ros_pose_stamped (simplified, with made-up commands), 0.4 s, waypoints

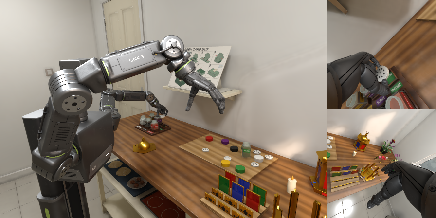R 567 -107 1299, 0 0 -100, 100 0 0, 81, tips 13 -10 103, 18 89 104, 3 90 105, -11 90 102, -24 88 86. L 219 741 972, 0 -1 -100, -68 -73 0, 23, tips 13 -15 91, 13 -64 91, 5 -37 57, -9 -34 51, -18 -34 46. Base. Camera 597 -741 1491, -23 93 -29, 97 22 -5
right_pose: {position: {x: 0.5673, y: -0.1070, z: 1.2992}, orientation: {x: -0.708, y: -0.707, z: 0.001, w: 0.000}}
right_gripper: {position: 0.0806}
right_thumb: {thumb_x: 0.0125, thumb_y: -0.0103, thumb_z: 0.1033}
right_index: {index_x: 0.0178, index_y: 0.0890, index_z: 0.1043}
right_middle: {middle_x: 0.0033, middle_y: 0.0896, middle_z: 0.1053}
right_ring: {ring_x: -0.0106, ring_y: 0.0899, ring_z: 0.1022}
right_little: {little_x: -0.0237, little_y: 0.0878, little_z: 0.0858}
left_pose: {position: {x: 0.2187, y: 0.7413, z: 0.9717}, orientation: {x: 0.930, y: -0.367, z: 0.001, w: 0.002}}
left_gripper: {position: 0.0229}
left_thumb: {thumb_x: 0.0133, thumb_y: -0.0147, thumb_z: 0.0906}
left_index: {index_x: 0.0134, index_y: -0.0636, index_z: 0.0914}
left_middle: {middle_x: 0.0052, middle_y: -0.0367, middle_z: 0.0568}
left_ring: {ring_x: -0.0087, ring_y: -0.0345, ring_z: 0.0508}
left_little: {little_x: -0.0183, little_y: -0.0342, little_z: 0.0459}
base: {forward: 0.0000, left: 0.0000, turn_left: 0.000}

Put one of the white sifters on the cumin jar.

right_pose: {position: {x: 0.5675, y: -0.1070, z: 1.2992}, orientation: {x: -0.708, y: -0.707, z: 0.000, w: 0.000}}
left_pose: {position: {x: 0.1476, y: 0.8275, z: 0.9717}, orientation: {x: 0.970, y: -0.245, z: -0.001, w: 0.001}}
left_gripper: {position: 0.0080}
left_thumb: {thumb_x: 0.0133, thumb_y: -0.0180, thumb_z: 0.0897}
left_index: {index_x: 0.0139, index_y: -0.0600, index_z: 0.0906}
left_middle: {middle_x: 0.0052, middle_y: -0.0367, middle_z: 0.0558}
left_ring: {ring_x: -0.0088, ring_y: -0.0346, ring_z: 0.0506}
left_little: {little_x: -0.0173, little_y: -0.0342, little_z: 0.0449}
base: {forward: -0.0002, left: 0.0003, turn_left: -0.001}
